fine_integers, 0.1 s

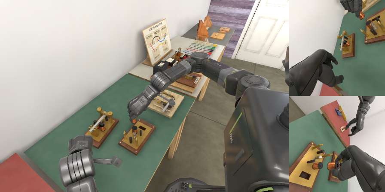R 469 -120 138, 39 -3 -92, 32 94 10, 12, tips 16 27 124, 15 64 125, 7 45 62, -10 42 56, -22 41 51. L 571 130 162, 33 2 -94, -45 88 -14, 25, tips 15 -19 124, 15 -74 125, 6 -44 75, -10 -40 66, -21 -39 60. Base. Camera 268 327 713, 23 -71 -66, -95 -32 0
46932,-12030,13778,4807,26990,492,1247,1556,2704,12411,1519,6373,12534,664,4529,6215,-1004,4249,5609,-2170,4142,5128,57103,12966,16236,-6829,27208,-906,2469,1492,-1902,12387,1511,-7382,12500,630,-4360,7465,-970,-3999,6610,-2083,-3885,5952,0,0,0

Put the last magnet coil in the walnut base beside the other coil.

43279,-10822,11675,3646,27280,756,0,1633,4091,12001,1734,4984,12121,663,4533,6210,-1052,4203,5644,-2102,4059,5214,57098,12964,16213,-6827,27203,-892,2486,1477,-1884,12387,1496,-7386,12496,653,-4317,7394,-975,-4008,6592,-2059,-3883,5958,2,13,0
